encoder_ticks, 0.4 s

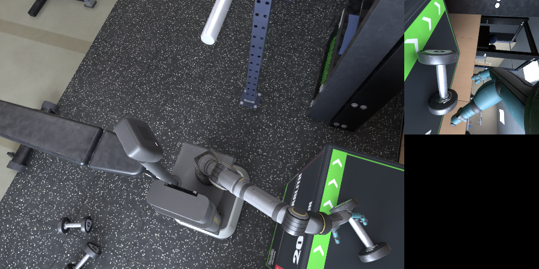R joints 131 24 31 44 26 59 -90, -64 -545 1061, -28 -71 -65, 82 -52 22, 81, tips 13 -11 103, 18 89 104, 3 90 105. Torso joints 259. Camera -210 -201 2013, 30 20 -93, 34 -94 -10
3543,2316,2401,2549,2338,2714,1023,81,13,-11,103,18,89,104,3,90,105,259

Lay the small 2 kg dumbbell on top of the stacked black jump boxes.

done
